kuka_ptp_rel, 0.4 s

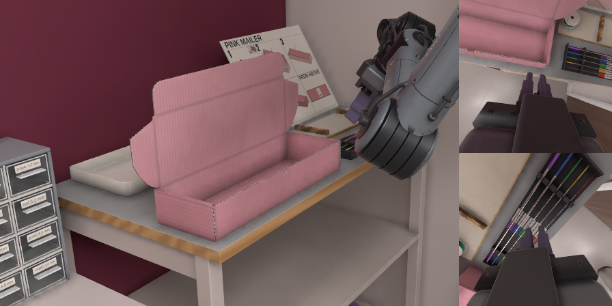R joints 12 14 -6 98 44 -105 8, 501 -358 75, 14 -7 -99, -73 -69 -6, 14. L joints 27 17 -66 118 4 -99 61, 422 -17 148, 56 -2 -83, -4 -100 0, 14. Torso joints 511. Base. Camera -98 1099 464, 58 -75 -31, -80 -60 -5

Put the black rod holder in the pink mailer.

R: PTP_REL {A1 -0.96, A2 -5.95, A3 15.25, A4 -0.01, A5 -7.61, A6 8.31, A7 -21.61}
L: PTP_REL {A1 -0.03, A2 0.08, A3 -0.04, A4 0.07, A5 0.00, A6 -0.01, A7 0.04}
